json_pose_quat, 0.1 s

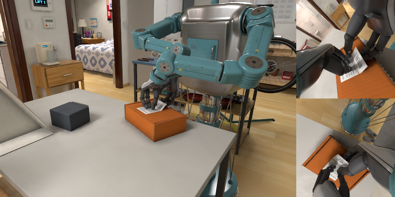R 431 53 106, 81 -1 -58, -58 5 -81, 29, tips 15 26 125, 21 69 126, 4 72 125. L 481 56 87, 0 4 -100, -12 99 4, 10, tips 15 -34 124, 21 -59 125, 4 -59 125. Base. Camera 968 713 415, -55 -76 -34, -81 58 1
{"right": {"position": [0.431, 0.053, 0.106], "rotation": [0.329, -0.609, 0.648, -0.320], "gripper": 0.029, "thumb": [0.015, 0.026, 0.125], "index": [0.021, 0.069, 0.126], "middle": [0.004, 0.072, 0.125]}, "left": {"position": [0.481, 0.056, 0.087], "rotation": [0.000, 0.059, -0.998, -0.022], "gripper": 0.010, "thumb": [0.015, -0.034, 0.124], "index": [0.021, -0.059, 0.125], "middle": [0.004, -0.059, 0.125]}, "base": [0.000, 0.000, 0.000]}

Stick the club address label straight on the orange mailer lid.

{"right": {"position": [0.429, 0.053, 0.118], "rotation": [0.328, -0.610, 0.647, -0.320], "gripper": 0.031, "index": [0.021, 0.069, 0.125], "middle": [0.004, 0.075, 0.127]}, "left": {"position": [0.481, 0.058, 0.080], "rotation": [0.002, 0.060, -0.998, -0.028], "gripper": 0.015, "thumb": [0.015, -0.035, 0.124], "index": [0.022, -0.065, 0.126], "middle": [0.004, -0.063, 0.127]}, "base": [0.000, 0.000, -0.001]}
